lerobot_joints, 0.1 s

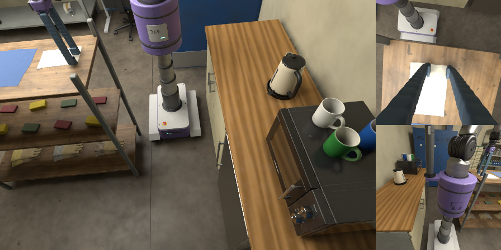R joints 52 29 121 -1 31 -142, 375 -448 1176, -1 0 -100, 100 1 -1, 58. Torso joints 440. Camera 1406 129 1933, -56 0 -83, 8 100 -5
{"j1.pos": 52.2, "j2.pos": 28.8, "j3.pos": 121.0, "j4.pos": -0.6, "j5.pos": 30.7, "j6.pos": -142.2, "grip.pos": 30, "t1.pos": 440.0}

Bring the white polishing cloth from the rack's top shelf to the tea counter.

{"j1.pos": 52.5, "j2.pos": 29.2, "j3.pos": 121.2, "j4.pos": -1.0, "j5.pos": 30.5, "j6.pos": -142.1, "grip.pos": 38, "t1.pos": 439.7}
